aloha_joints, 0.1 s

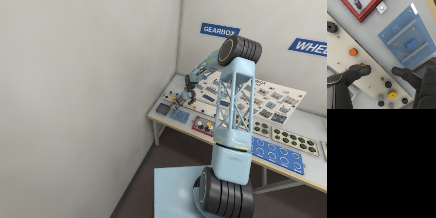R joints 17 56 19 93 -23 36 -94, 770 -38 43, -2 4 -100, -29 95 4, 50, tips 0 -37 159, 30 123 159, 0 35 161, -30 122 159. Torso joints 599. Base. Camera 16 199 930, 63 -3 -78, -5 -100 0
[0.295, 0.974, 0.326, 1.621, -0.396, 0.635, -1.647, 0.33, 0.000, -0.037, 0.159, 0.030, 0.123, 0.159, 0.000, 0.035, 0.161, -0.030, 0.122, 0.159, 0.599, 0.000, 0.000, 0.000]

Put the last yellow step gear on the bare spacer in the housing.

[0.217, 1.031, 0.315, 1.477, -0.360, 0.701, -1.564, 0.33, 0.000, -0.038, 0.159, 0.030, 0.125, 0.156, 0.000, 0.036, 0.161, -0.030, 0.126, 0.156, 0.600, 0.000, 0.000, 0.000]
